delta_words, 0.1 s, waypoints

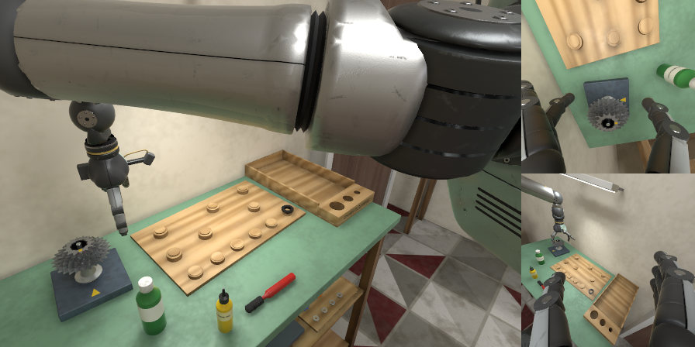R 352 66 749, -92 28 28, 19 -31 93, 126, tips 0 -75 145, 23 74 147, 0 74 147, -23 74 147. L -309 420 563, 2 100 1, 44 0 -90, 102, tips 0 62 145, 23 -102 129, 0 -58 147, -23 -102 130. Base. Camera 603, 1 49 87, 100 -2 0

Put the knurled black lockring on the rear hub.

R away 1 L right 86 up 2 away 52 cw 1 close 27t500489500i500500500m500518494r500500500 B500500500
